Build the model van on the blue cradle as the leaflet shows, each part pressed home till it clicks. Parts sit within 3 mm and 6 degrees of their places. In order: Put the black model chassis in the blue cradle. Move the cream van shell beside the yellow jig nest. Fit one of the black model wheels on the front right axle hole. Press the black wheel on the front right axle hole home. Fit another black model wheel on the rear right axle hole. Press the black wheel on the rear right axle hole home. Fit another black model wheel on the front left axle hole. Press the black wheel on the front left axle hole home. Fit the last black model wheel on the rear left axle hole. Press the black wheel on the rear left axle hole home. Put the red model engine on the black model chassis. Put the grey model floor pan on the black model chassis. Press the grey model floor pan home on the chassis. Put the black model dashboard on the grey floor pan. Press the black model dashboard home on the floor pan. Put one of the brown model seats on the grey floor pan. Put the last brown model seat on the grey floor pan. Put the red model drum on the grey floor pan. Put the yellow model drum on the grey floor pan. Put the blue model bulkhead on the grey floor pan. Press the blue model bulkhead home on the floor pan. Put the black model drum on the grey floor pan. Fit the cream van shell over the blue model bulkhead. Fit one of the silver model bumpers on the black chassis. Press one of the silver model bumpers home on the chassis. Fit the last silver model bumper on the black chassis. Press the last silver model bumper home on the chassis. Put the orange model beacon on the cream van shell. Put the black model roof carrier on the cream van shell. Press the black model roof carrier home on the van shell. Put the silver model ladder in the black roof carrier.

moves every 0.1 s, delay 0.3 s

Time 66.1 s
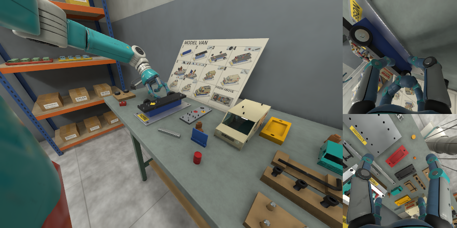C532 R596502232500600500426500567126t500427623i572500623m500572623r428500623e621459165 L489552370555570454445572543000t500530623i522500623m500517579r461500623e419490340 E542532

L509499488r500500501
L511498487r501500502
Li502500501r503500503
L510498490i504500502r506500503
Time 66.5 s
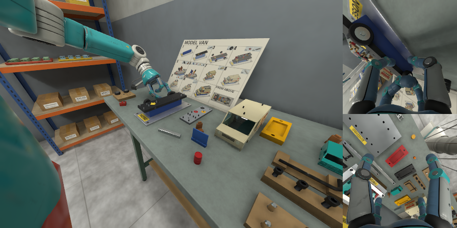C532 R596502232500600500426500567126t500427623i572500623m500572623r428500623e622459165 L490552369556571456444571543000t500530623i520500622m500517579r458500622e417489339 E542532

L504498497i507500504r509500503
L498499503i508500504r510500502
L495499505i508500503r510500500
L494499505i502500500r506500497
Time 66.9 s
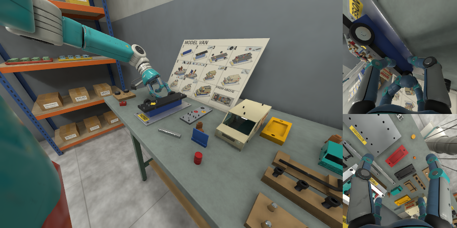C532 R596502232500600500426500567126t500427623i572500623m500572623r428500623e622459165 L490552369556570456444571543000t500530623i521500623m500517579r460500625e417489339 E542532

Li497500498r497500497
Li495500498r493500499
Li496500498r493500500
Lr495500500
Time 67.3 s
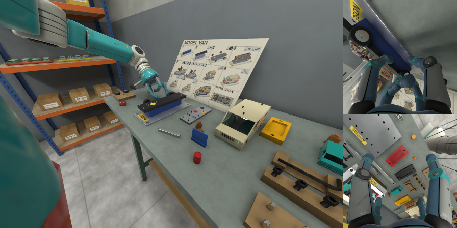C532 R596502232500600500426500567126t500427623i572500623m500572623r428500623e621459165 L488552371555570454445572543000t500530623i526500625m500517579r468500623e419490340 E542532

L499497500500500501500
L497488502501499504500i499500500
L493480505502498509500
L483479511503497516500
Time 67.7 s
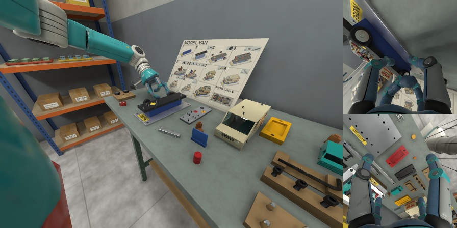C532 R596502232500600500426500567126t500427623i572500623m500572623r428500623e621459165 L488552371555570454445571543000t500530623i522500623m500517579r461500623e419490340 E542532

L474484515504496522500
L469489518506495527500
L467493520507493531500
L468495520509492533500
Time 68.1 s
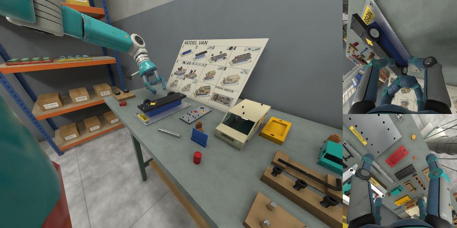C532 R596502232500600500426500567126t500427623i572500623m500572623r428500623e621459165 L481545376540583460429555543000t500530623i522500623m500517579r460500623e418481341 E542532

L470497518510492533500
L470498518512492533500
L470499518513491532500
L469499518514491531500
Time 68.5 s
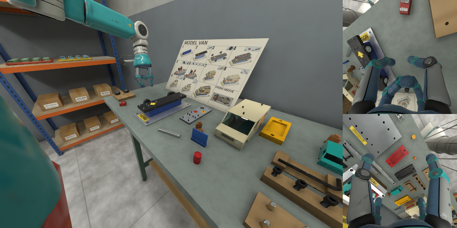C532 R596502232500600500426500567126t500427623i572500623m500572623r428500623e621459165 L466543385500597474408510538000t500530623i522500623m500517579r460500623e423474343 E542532

L469500518515492530500
L468502519515493528500
L469504519515495526500
L471506517513496521500
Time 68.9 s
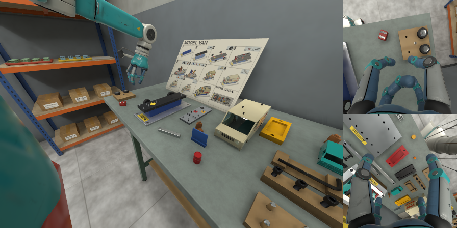C532 R596502232500600500426500567126t500427623i572500623m500572623r428500623e621459165 L452543394458590491411460522000t500530623i522500623m500517579r460500623e431473345 E542532

L475508514510497515500
L483512509506498509500
L492514504
L497509501
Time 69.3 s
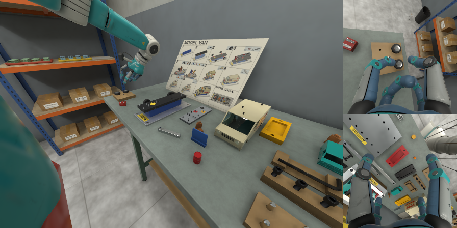C532 R596502232500600500426500567126t500427623i572500623m500572623r428500623e621459165 L439546402432573503427432506000t500530623i522500623m500517579r460500623e438478345 E542532

hold
hold
hold
Li507500500r512500500
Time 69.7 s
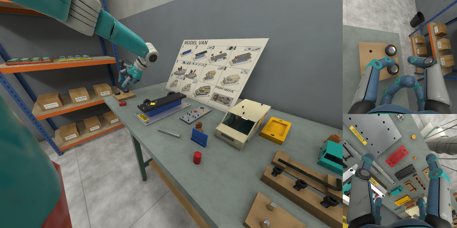C532 R596502232500600500426500567126t500427623i572500623m500572623r428500623e621459165 L436550403429571504429429504000t500530623i522500623m500517579r460500623e440482345 E542532

hold
hold
Lr504500500
Li501500500
hold
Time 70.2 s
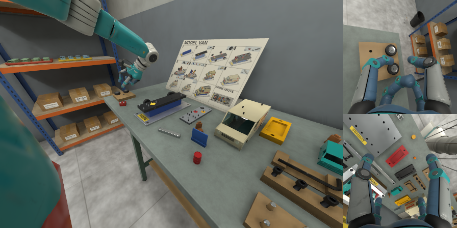C532 R596502232500600500426500567126t500427623i572500623m500572623r428500623e621459165 L437550403430571504429429505000t500530623i527500623m500517579r470500623e440482345 E542532

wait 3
L500503499
L500507499
L500511499
L500512499
L499510499
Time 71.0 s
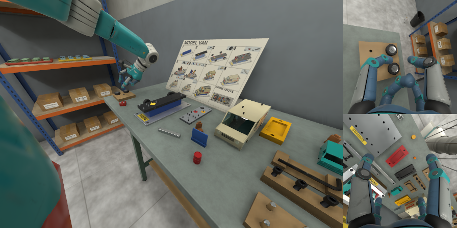C532 R596502232500600500426500567126t500427623i572500623m500572623r428500623e621459165 L437552403430571504429429504000t500530623i528500623m500517579r472500623e441483344 E542532

L500508499
L500505499
L499503500
L499501500
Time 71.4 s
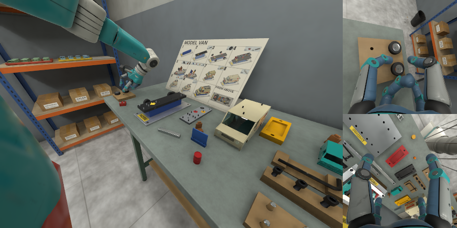C532 R596502232500600500426500567126t500427623i572500623m500572623r428500623e621459165 L437557403430571504429429505000t500530623i528500623m500517579r472500623e443487344 E542532

hold
hold
Li491500502r499500500
Li485500496
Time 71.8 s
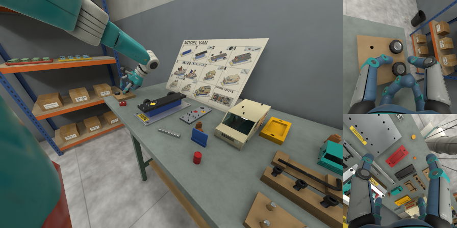C532 R596502232500600500426500567126t500427623i572500623m500572623r428500623e621459165 L437558403430571504429429504000t500530623i528500623m500517579r472500623e443488344 E542532

Li491500497r509500502
Li498500499r515500497
Li491500500r517500494
Li490500499r515500493
Li487500497r511500495
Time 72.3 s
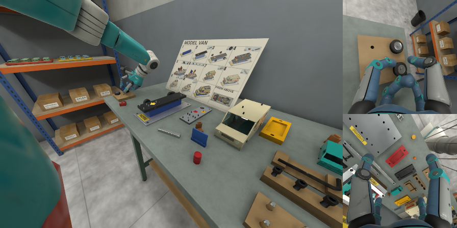C532 R596502232500600500426500567126t500427623i572500623m500572623r428500623e621459165 L437558403430571504429429504000t500530623i519500622m500517579r474500625e443488344 E542532

Li487500496r510500496
Lr509500496
Li487500495
hold
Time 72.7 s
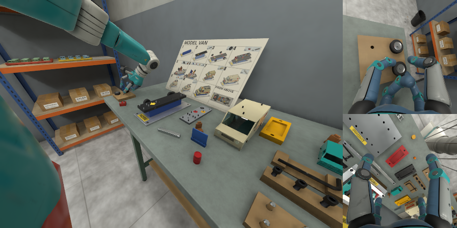C532 R596502232500600500426500567126t500427623i572500623m500572623r428500623e621459165 L437558403430571504429429505000t500530623i519500625m500517579r481500622e443488344 E542532

Li487500495
L499498500
L499487499
L498475496
L496466488
L494462479
L493461471
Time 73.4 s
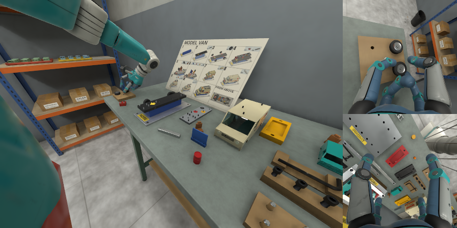C532 R596502232500600500426500567126t500427623i572500623m500572623r428500623e621459165 L437554403430571504429429505000t500530623i519500625m500517579r480500622e440483344 E542532

L492461467500500501500
L492464467
L493468469
L493472473
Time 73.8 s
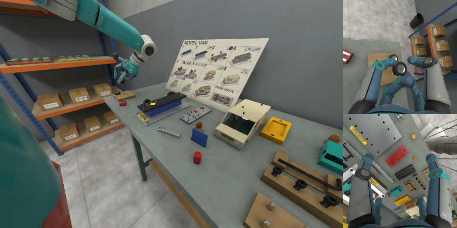C532 R596502232500600500426500567126t500427623i572500623m500572623r428500623e621459165 L434539393430571505429429505000t500530623i519500625m500517579r480500622e424469343 E542532

L494476478
L496481482
L497486486
L498492492
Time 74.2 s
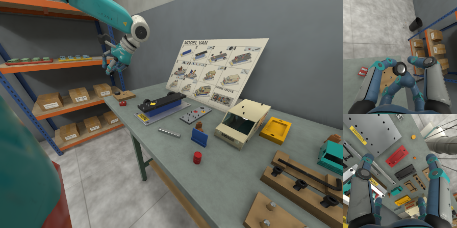C532 R596502232500600500426500567126t500427623i572500623m500572623r428500623e621459165 L431526381429570505430429505000t500530623i519500625m500517579r480500622e413460339 E542532

hold
hold
hold
hold
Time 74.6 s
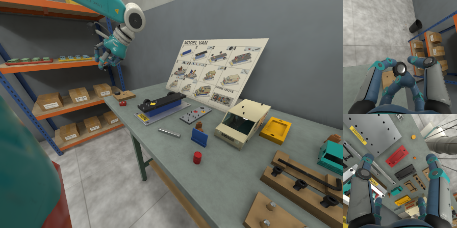C532 R596502232500600500426500567126t500427623i572500623m500572623r428500623e621459165 L430521376429570505430429505000t500530623i519500625m500517579r480500622e411458338 E542532

B500500504
B500500518
L498498499 B500500538
R498498500 B500501552
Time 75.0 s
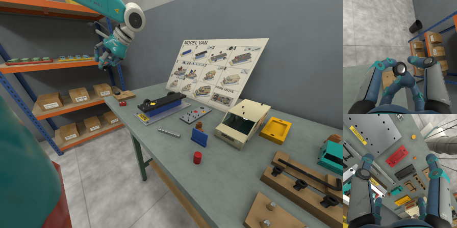C532 R596502232500600500426500567126t500427623i572500623m500572623r428500623e621459165 L430521376429570504430429505000t500530623i519500625m500517579r480500622e411458338 E542532

L498499500 B499503556
L500500500 B500504553
B500505543
B500507525
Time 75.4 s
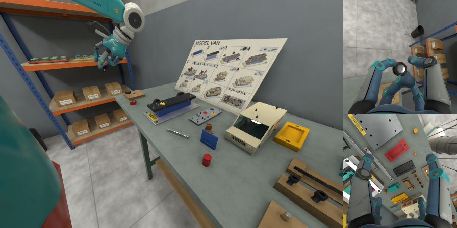C532 R596502232500600500426500567126t500427623i572500623m500572623r428500623e623459168 L430521376429570504430429504000t500530623i519500625m500517579r480500622e408458336 E542532

L501499500
R500499498 L501498500
L500498499
hold
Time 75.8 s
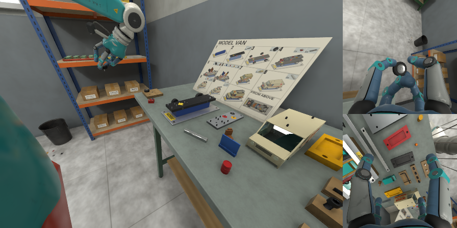C532 R596502232500600500426500567126t500427623i572500623m500572623r428500623e621459165 L430521376429570504430429505000t500530623i519500625m500517579r480500622e410458337 E542532

hold
hold
hold
L510501494496506500500 B500500500
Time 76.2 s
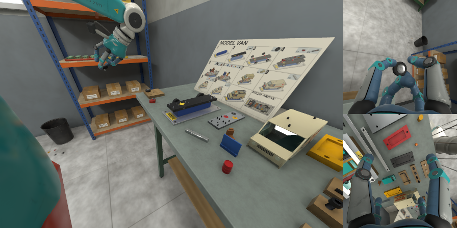C532 R596502232500600500426500567126t500427623i572500623m500572623r428500623e621459165 L430521376429570504430429505000t500530623i519500625m500517579r480500622e411458338 E542532

L521503489491513499500
L527503485486519499500
L531505485483523500500
L531506485482525500500
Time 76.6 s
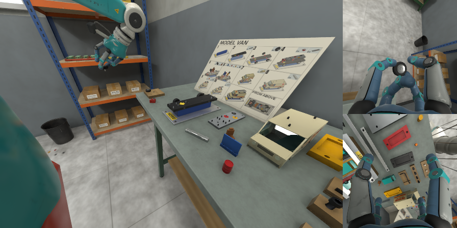C532 R596502232500600500426500567126t500427623i572500623m500572623r428500623e621459165 L433522374429571506430429512000t500530623i519500625m500517579r480500622e412459338 E542532

L530505484482527500500
L527504484482528501500e519496505
L526504486482529502500e518493504
R500499499 L525503487482529502500e518498504
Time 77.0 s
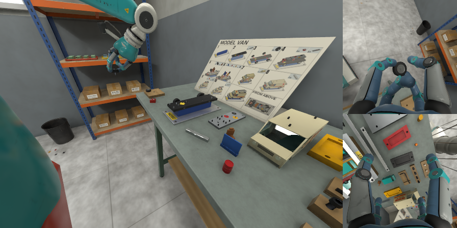C532 R596502232500600500426500567126t500427623i572500623m500572623r428500623e621459165 L447525368433573512441438552000t500530623i519500625m500517579r480500622e419460341 E542532

L524504487482529503500
L523504488483529504500
L523503488483529505500e521496503
L522503488484529506500e522493502
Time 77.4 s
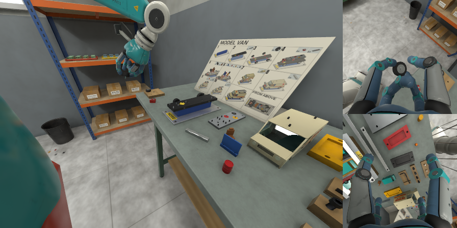C532 R596502232500600500426500567126t500427623i572500623m500572623r428500623e621459165 L458527362437575520474456586000t500530623i519500625m500517579r480500622e426459343 E542532

L522503488484529506500e519498502
L521503488484529507500e518503502
L521503488485529507500e520500501
L521504488486530508500e519502501
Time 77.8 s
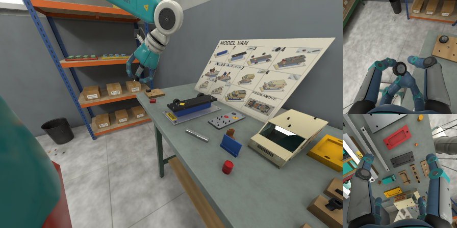C532 R596502231500600500426500567126t500427623i572500623m500572623r428500623e621459165 L468529357442576528518479596000t500530623i519500625m500517579r480500622e435458344 E542532

L521503488486530509500e519504501
L521503489486529510500e521502500
L521503489486529510500
L522504488487529511500
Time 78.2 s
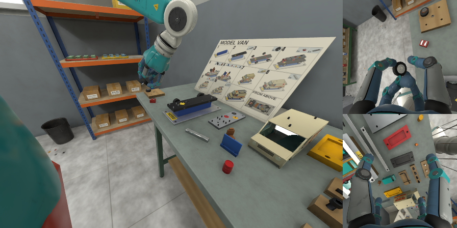C532 R596502231500600500426500567126t500427623i572500623m500572623r428500623e621459165 L478531352447577536560505580000t500530623i519500625m500517579r480500622e443459344 E542532

L522503488488529512500
L522504488488529513500
L523504487488529513500
L523505487489529513500e530496492
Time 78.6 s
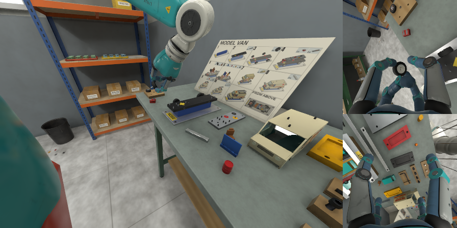C532 R596502231500600500426500567126t500427623i572500623m500572623r428500623e621459165 L488534348451576543585530544000t500530623i519500625m500517579r480500622e454460343 E542532

L523506487490529514500e534493489
L524507486490529515500e532498489
L526508486490528516500
R499499500 L526512486491527516500
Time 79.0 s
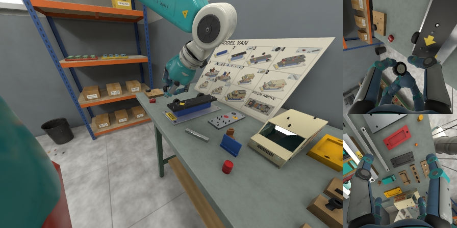C532 R596502231500600500426500567126t500427623i572500623m500572623r428500623e621459165 L498536343456575551586551498000t500530623i519500625m500517579r480500622e466459340 E542532

L526516486491527516500
L521521488492524515500
L514523492494520513500
L505521498496514509500
